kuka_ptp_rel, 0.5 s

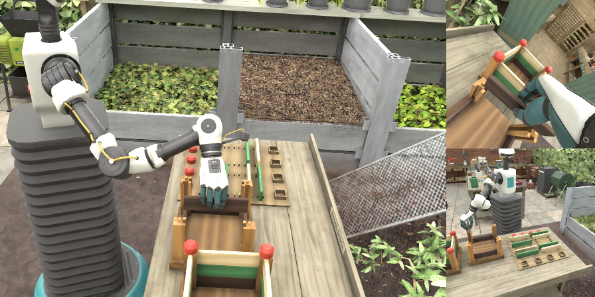R joints 29 48 84 6 -111 76, 405 -632 259, 1 0 -100, -14 -99 0, 8, tips 15 35 124, 21 58 126, 4 56 125, -13 53 122, -28 54 109. Torso joints 457. Base. Camera 73 -1527 1045, 30 79 -53, 95 -32 5

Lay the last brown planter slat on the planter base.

PTP_REL {A1 -1.27, A2 0.28, A3 -1.24, A4 0.75, A5 1.30, A6 1.81}
GRIP(0.0)
